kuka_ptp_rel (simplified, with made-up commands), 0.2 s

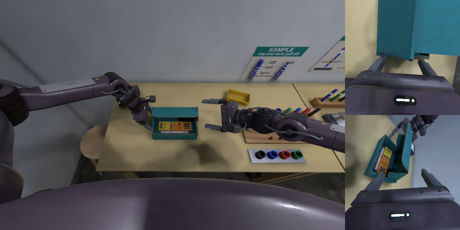R joints 75 81 -112 122 -4 10 -8, 439 -145 1016, 44 76 -48, 54 20 82, 105. L joints 76 40 -104 87 -51 5 46, 487 112 885, 0 -36 -93, -100 0 0, 90. Torso joints 828. Base. Head 0 58. Camera 117 0 1525, 53 0 -85, 0 -100 0

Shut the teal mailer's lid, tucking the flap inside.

R: PTP_REL {A1 3.07, A2 -0.60, A3 2.25, A4 2.98, A5 -8.73, A6 -7.94, A7 7.41}
L: GRIP(90.0)
